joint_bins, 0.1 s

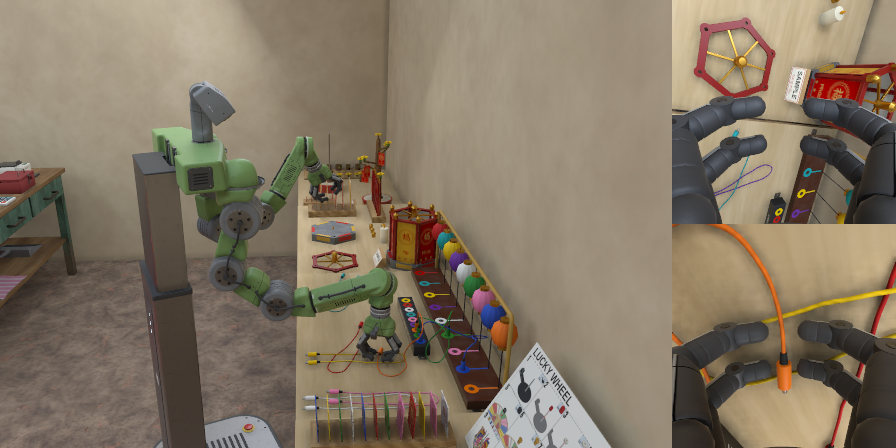R joints 22 -17 58 65 128 135 -33, 440 -351 0, -2 -2 -100, -76 65 0, 21, tips 18 -19 131, 18 18 131, -18 18 131, -18 -19 131. L joints 17 5 74 62 125 141 -76, 597 356 298, 49 16 -86, 87 -11 48, 28, tips 18 22 131, 18 -22 131, -18 -22 131, -18 22 131. Torso joints 642. Base. Camera -333 -1738 1019, 39 85 -34, 91 -42 0

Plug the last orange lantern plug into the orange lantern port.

128 128 128 128 128 128 128 43 128 128 128 128 128 128 128 128 128 128 128 128 128 128 128 128 128 128 128 58 128 128 128 128 128 128 128 128 128 128 128 128 128 128 128 128
